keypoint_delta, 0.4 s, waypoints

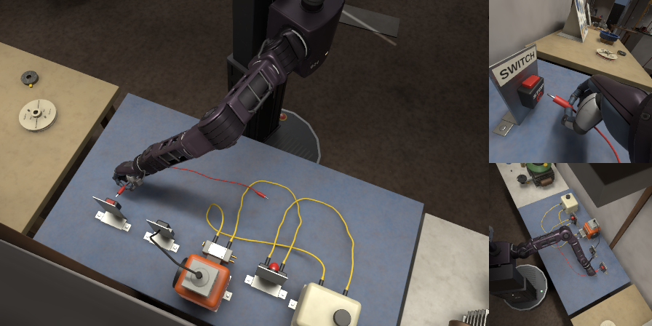R -350 1143 437, -21 89 -40, -88 0 47, 0, tips 15 29 91, 16 46 92, 6 37 56, -8 35 50, -18 34 46. Base. Camera 1197, 2 91 42, 100 -2 0

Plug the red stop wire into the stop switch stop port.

R491496491516510518515510516t501505498i501496498m500500500l501500499 B500500500
